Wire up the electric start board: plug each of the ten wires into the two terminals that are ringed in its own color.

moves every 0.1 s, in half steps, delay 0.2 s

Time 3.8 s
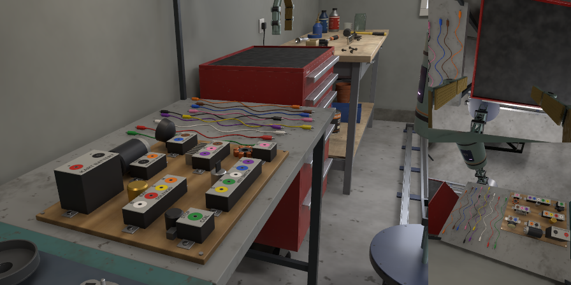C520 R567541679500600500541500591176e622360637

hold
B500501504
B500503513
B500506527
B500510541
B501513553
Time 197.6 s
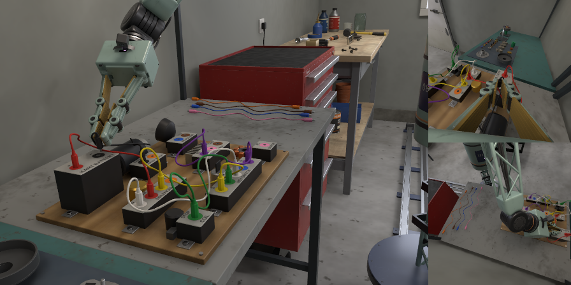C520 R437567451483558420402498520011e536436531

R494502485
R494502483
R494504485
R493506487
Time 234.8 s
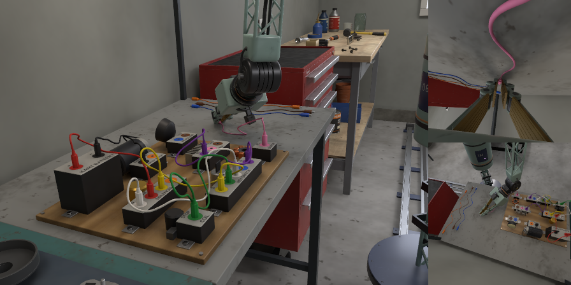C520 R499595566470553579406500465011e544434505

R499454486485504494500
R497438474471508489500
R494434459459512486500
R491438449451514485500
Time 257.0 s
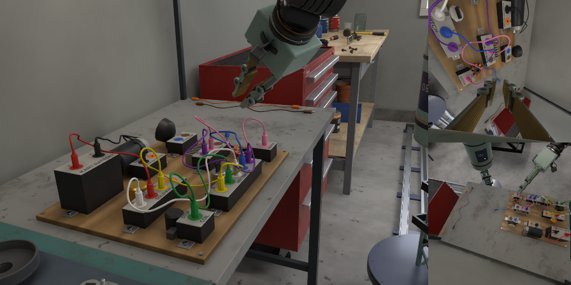C520 R514559488469568567446430546021e586398469

R480526556525482458500
R482530554521482458500
R482534554519484458500
R482540554519484456500
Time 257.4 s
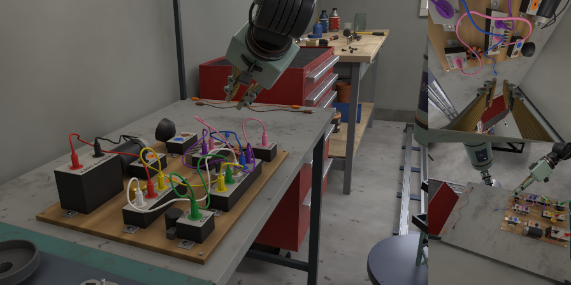C520 R510563500480563575421444525021e576407472

R480544554517484454500
R482548554513484453500
R482548556511486455500
R487548551508488461500
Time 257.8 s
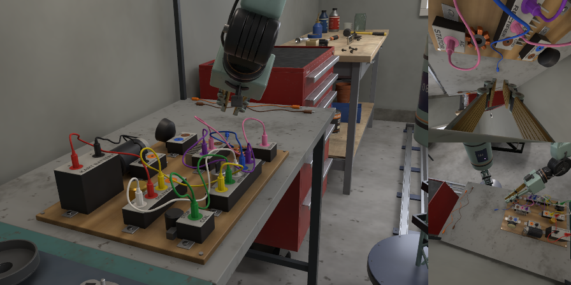C520 R506572511492559581405472511021e566419475

R490542541507490469500
R495532528504492482500
R498522516
R499510508
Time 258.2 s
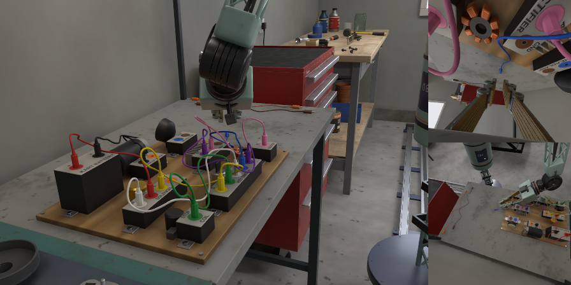C520 R504581521502555584400499503021e556432480

R500506502
hold
R502500500500500500500
hold
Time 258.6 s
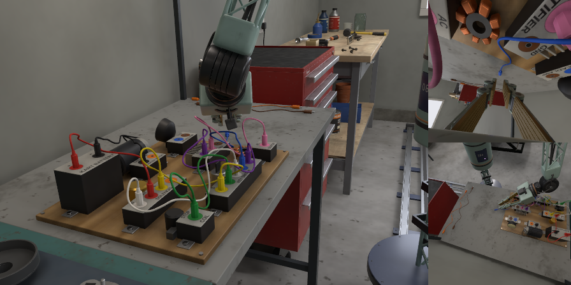C520 R503584523501555584400500502021e554435481

R500500500
hold
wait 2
R499506506
R500516516502500500500
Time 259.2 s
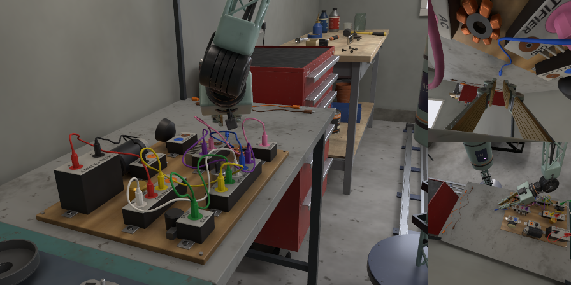C520 R504584523501555584400500502021e554435481

R501530528
R500540536504500500500
R500540534
R499536528
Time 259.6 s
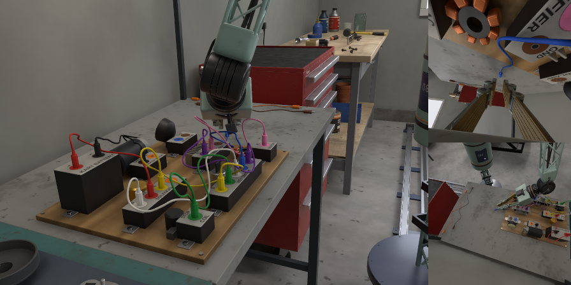C520 R504588527501554584400500502021e552438482

R502524518
R501516510
hold
R500504502
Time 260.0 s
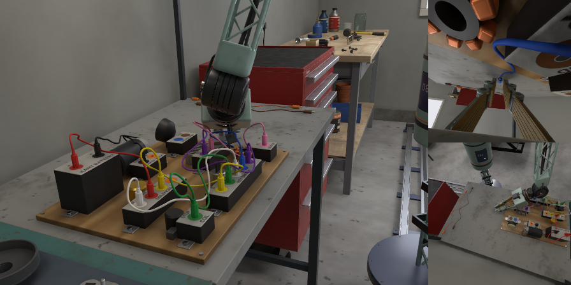C520 R504594532502553585400500502021e549444484

hold
hold
R498500500500500500478
hold
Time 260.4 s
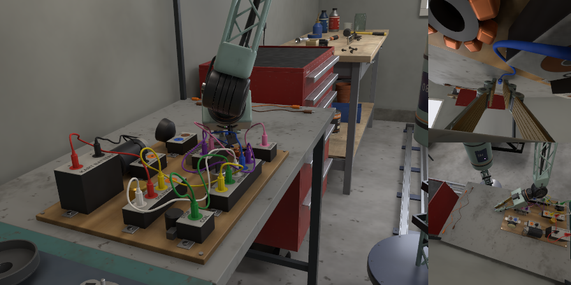C520 R504595532501553585400500502021e549444484

R500500500
hold
hold
hold
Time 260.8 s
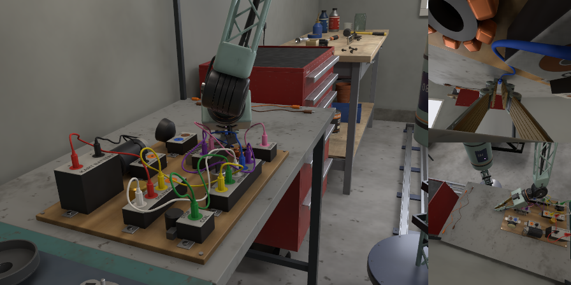C520 R504595532501553585400500502011e549444484

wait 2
R500490500
R500476498500500502500
R495460491496504516500
R489452487493508531500
R486454480490512541500
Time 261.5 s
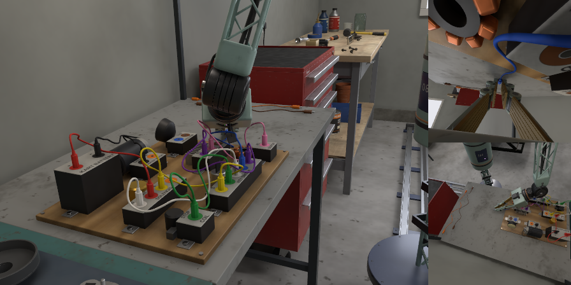C520 R504593532501553585400499502011e549442484

R482460476487514545500
R481468472485516545500
R481472472483516542500
R481476474481516542500
